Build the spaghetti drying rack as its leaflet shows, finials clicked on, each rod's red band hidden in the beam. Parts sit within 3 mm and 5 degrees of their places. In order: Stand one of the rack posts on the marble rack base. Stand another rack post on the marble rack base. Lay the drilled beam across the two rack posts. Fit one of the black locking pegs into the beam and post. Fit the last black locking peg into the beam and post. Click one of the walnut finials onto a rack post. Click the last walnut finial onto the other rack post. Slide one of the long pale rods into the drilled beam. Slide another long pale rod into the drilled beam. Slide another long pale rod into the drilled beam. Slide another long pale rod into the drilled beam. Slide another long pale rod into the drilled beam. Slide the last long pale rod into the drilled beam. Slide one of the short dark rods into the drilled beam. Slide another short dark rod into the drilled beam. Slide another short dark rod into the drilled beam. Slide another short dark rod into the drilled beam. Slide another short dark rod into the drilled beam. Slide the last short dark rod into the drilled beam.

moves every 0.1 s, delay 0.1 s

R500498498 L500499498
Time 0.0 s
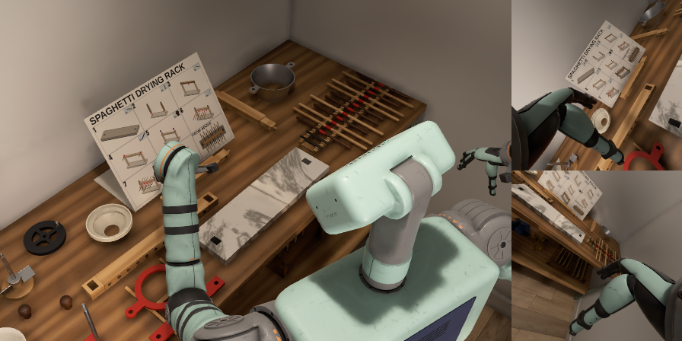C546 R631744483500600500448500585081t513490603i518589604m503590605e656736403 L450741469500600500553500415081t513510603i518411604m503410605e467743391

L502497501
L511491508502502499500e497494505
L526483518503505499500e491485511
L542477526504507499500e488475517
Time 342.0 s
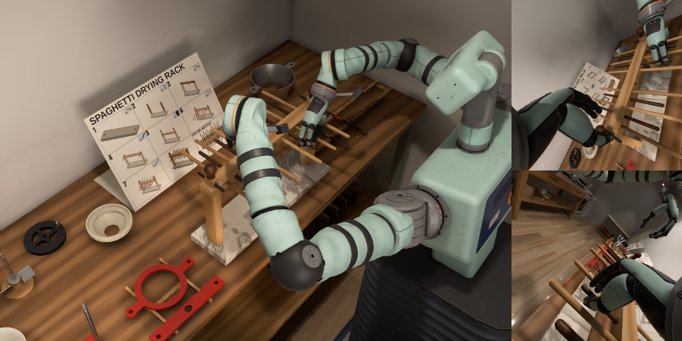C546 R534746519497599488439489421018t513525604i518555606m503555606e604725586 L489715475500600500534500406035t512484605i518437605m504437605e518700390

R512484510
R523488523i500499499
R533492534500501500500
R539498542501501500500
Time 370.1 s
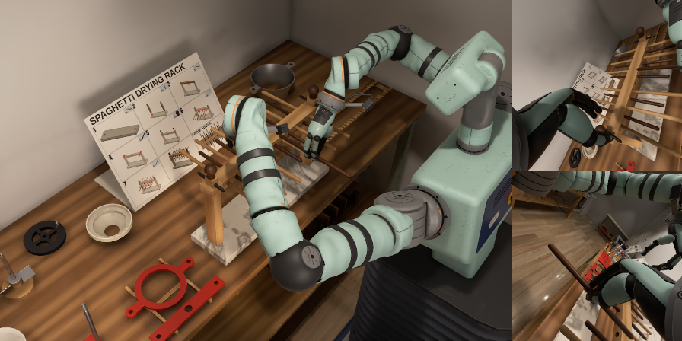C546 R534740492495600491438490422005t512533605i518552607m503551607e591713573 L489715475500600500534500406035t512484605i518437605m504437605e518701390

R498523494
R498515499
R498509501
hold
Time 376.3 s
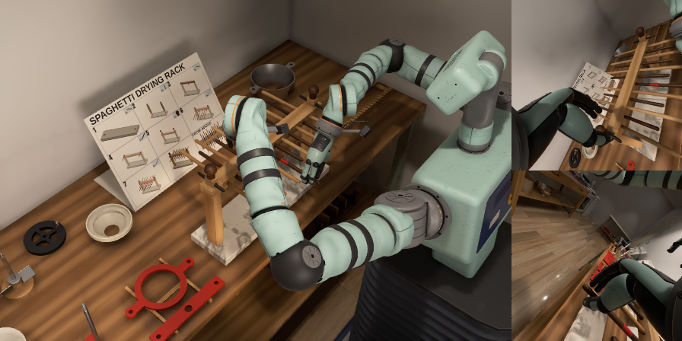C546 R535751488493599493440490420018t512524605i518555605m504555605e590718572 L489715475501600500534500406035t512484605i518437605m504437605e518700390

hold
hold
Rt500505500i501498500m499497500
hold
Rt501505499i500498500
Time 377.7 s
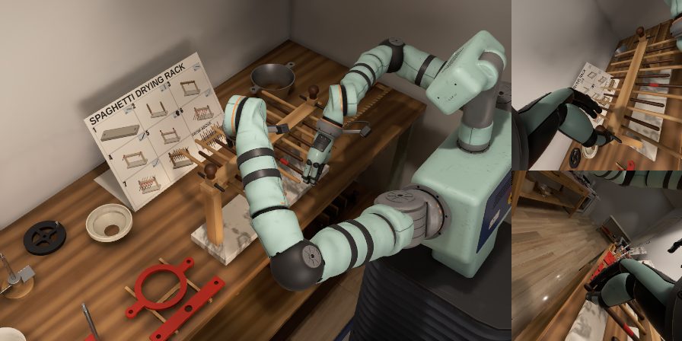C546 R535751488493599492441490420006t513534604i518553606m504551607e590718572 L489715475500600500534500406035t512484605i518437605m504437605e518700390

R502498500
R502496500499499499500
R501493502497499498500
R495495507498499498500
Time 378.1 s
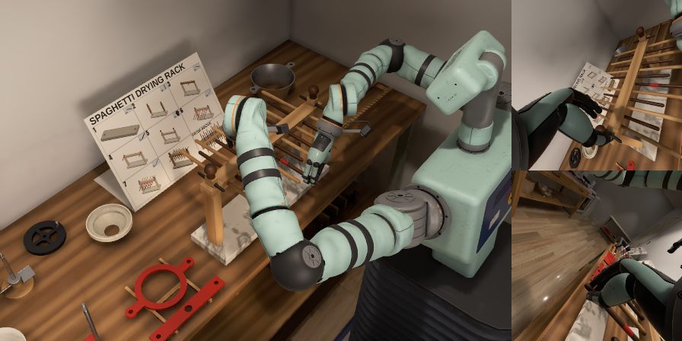C546 R535750488494599491441490420006t512534604i518553606m504552608e590718572 L489715475500600500534500406035t512484605i518437605m504437605e518700390

R489498512
R484499515
R482498517
R481498518
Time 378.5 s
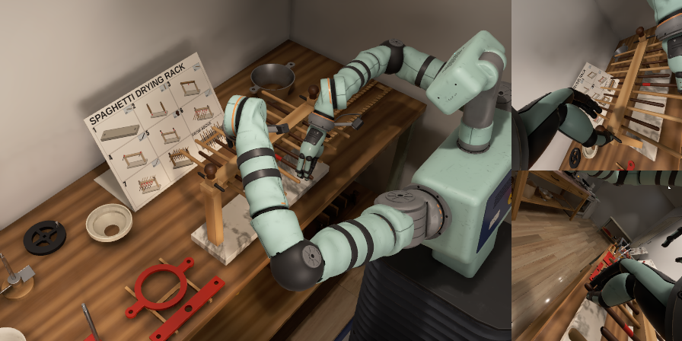C546 R529750494496599490442490420006t512534604i518553607m504552608e590720572 L489715475500600500534500406035t512484605i518437605m504437605e518700390

R482499517
R486499513
R491499509
R496498505
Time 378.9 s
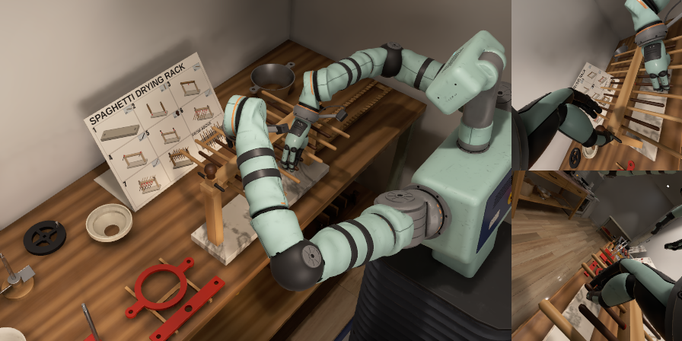C546 R521750500496599490442490419006t512534604i518553607m504552608e589722571 L489715475500600500534500406035t512484605i518437605m504437605e518700390

R500498502
hold
hold
Rt500501500i500498500m500498500
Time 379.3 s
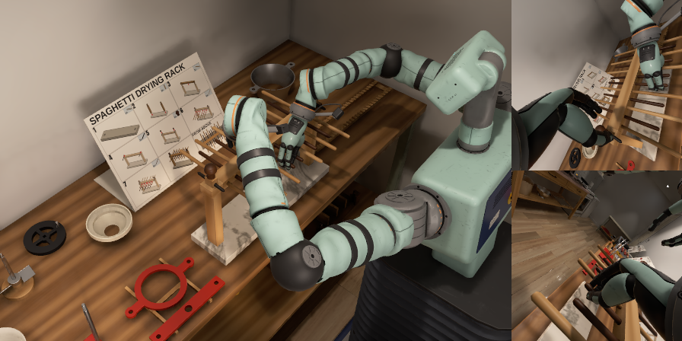C546 R520750501496599490441490420006t512535604i518553607m504552608e589722571 L489715475500600500534500406035t512484605i518437605m504437605e518700390

Rt501500500i500500501m500499500
Rt500499500i500501500m500501500
Rt500499499i500502499m500502499
Rt500498499i500503499m500503499
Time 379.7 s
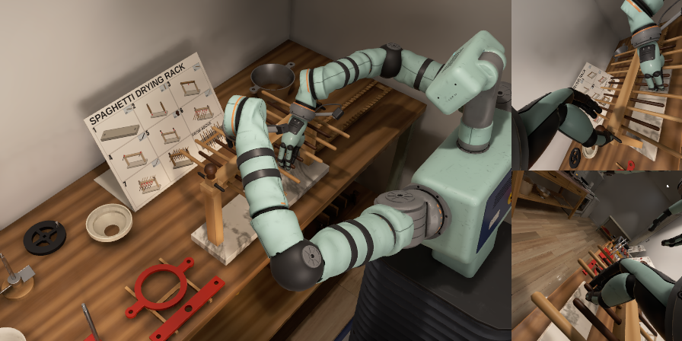C546 R520750501496599490441490420009t513533604i518555607m504553608e589722571 L489715475500600500534500406035t512484605i518437605m504437605e518700390

Rt500497500i500503500m500503500
Rt500491500i500506499m500507499
Rt500487501i500507499m500507499
Ri500503499m500505498
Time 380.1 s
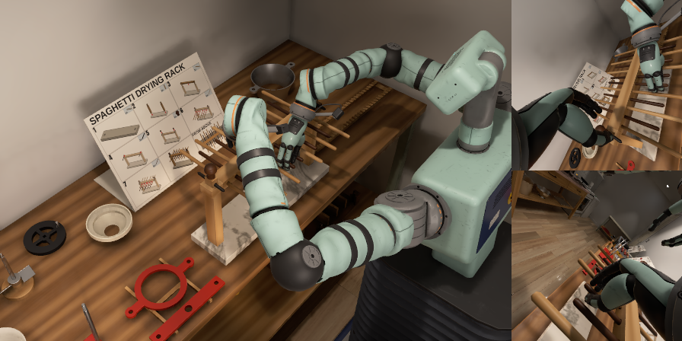C546 R520750501496599490441490420023t513525604i518560606m504559606e589722571 L489715475500600500534500406035t512484605i518437605m504437605e518700390

Rm500502499
Rt500496500
Rt500496500
R502493500
R502484500t500496501
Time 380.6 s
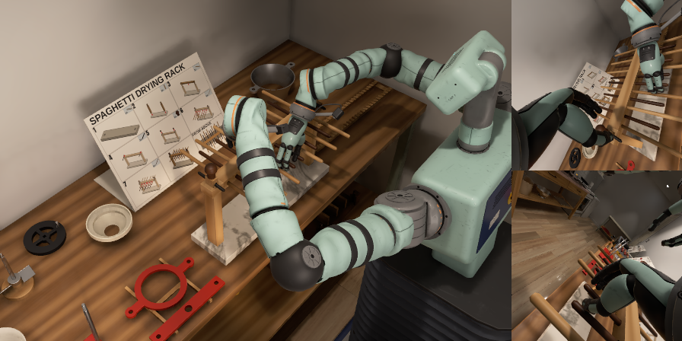C546 R520749501496599490441490420029t513520604i518561605m504561605e589721571 L489715475500600500534500406035t512484605i518437605m504437605e518700390

R502475500
R503469499t500499500
R506470496t500501500
R509478493m500499500
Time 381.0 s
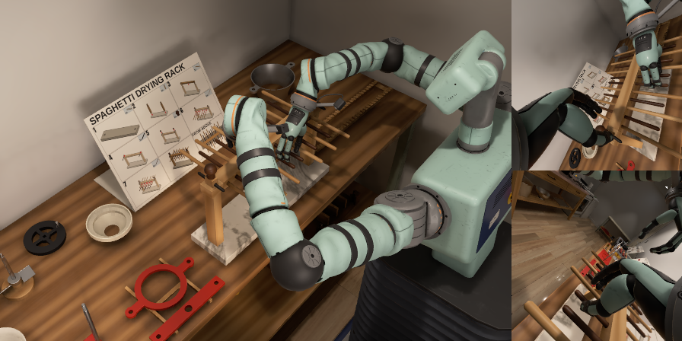C546 R521739501496599490441489420032t513517605i518561605m504561605e589714570 L489715475500600500534500406035t512484605i518437605m504437605e518700390

R514487489
R520495484
R526501478
R532504473
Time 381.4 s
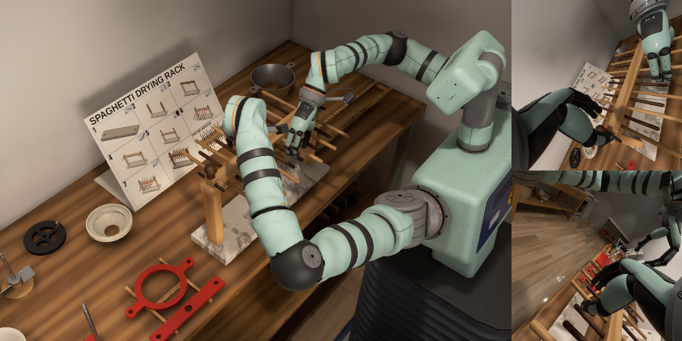C546 R527735495495599490441489420031t513518605i518561605m504560605e590710571 L489715475500600500534500406035t512484605i518437605m504437605e518700390

R534501471
R533496473
R527494478
R519494485
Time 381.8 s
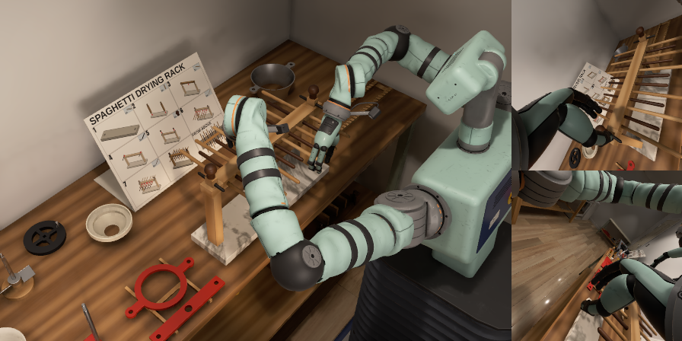C546 R541735483495599490441489420031t513518605i518561605m504560605e590705570 L489715475500600500534500406035t512484605i518437605m504437605e518700390

R512495492
hold
R502498499
hold
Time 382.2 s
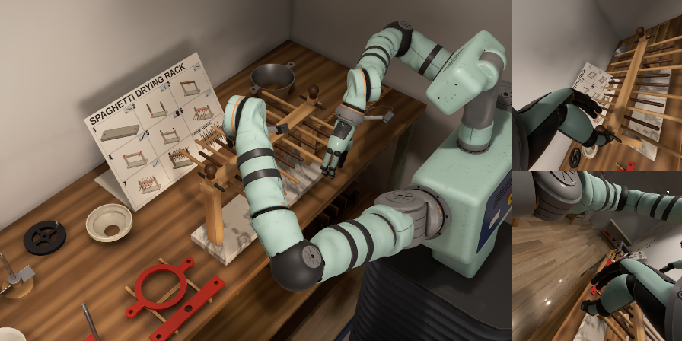C546 R545734480496599490441490420031t513518605i518561605m504560605e590703569 L489715475500600500534500406035t512484605i518437605m504437605e518700390

hold
L502486500
L502473500
L502463501
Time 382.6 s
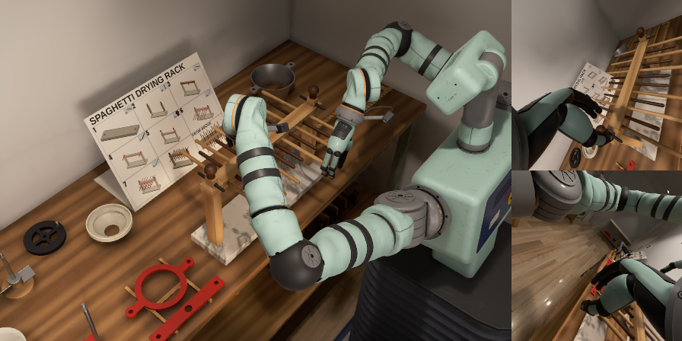C546 R545734480496599490441490420031t513518605i518561605m504560605e590703569 L489711475500600500534500406035t512484605i518437605m504437605e516700392

L502459501
L502466500
L502477500
L502487500
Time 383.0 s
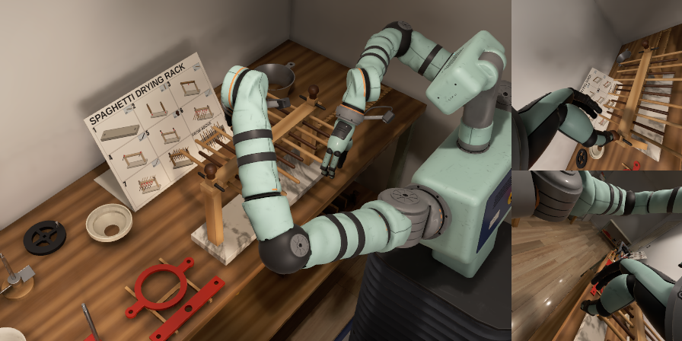C546 R545734480496599490441490420031t513518605i518561605m504560605e590703569 L489697475501600500534500406035t512484605i518437605m504437605e512698399

hold
hold
hold
hold
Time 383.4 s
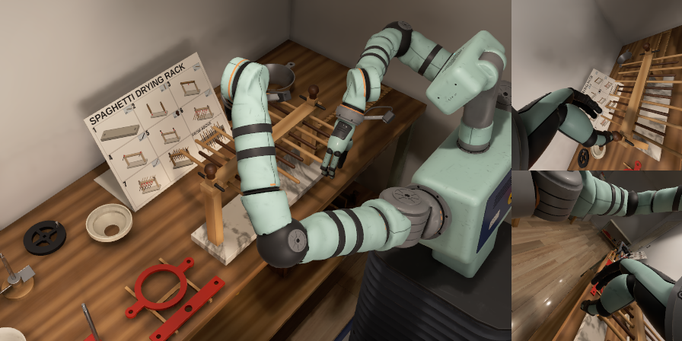C546 R545734480496599490441490420031t513518605i518561605m504560605e590703569 L489695475501600500534500406035t512484605i518437605m504437605e512698400

hold
hold
hold
hold
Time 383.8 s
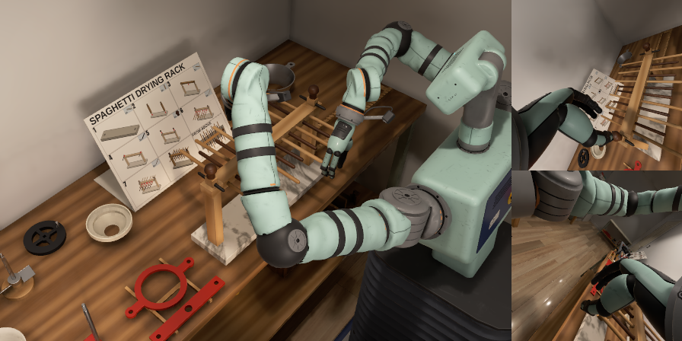C546 R545734480496599490441490420031t513518605i518561605m504560605e590703569 L489695475500600500534500406035t512484605i518437605m504437605e512698400

hold
hold
hold
hold
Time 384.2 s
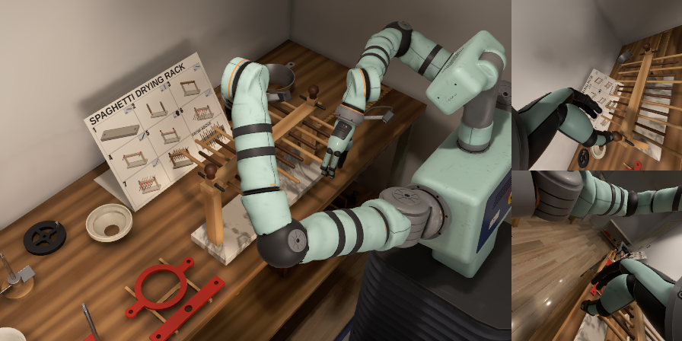C546 R545734480496599490441490420031t513518605i518561605m504560605e590703569 L489695475500600500534500406035t512484605i518437605m504437605e512698400

done
